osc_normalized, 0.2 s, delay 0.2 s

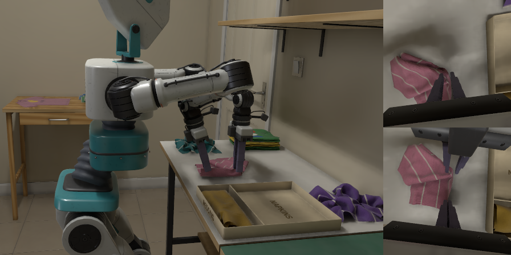R 359 -22 42, 31 0 -95, -1 -100 0, 2. L 477 -24 39, 0 0 -100, -1 -100 0, 22. Base. Camera -30 -1318 513, 23 94 -23, 97 -23 5

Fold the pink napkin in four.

[0.000, 0.000, 0.000, 0.000, 0.000, 0.000, 1.00, -0.004, 0.014, 0.117, 0.000, 0.000, 0.000, 0.66, 0.000, 0.000, 0.000]
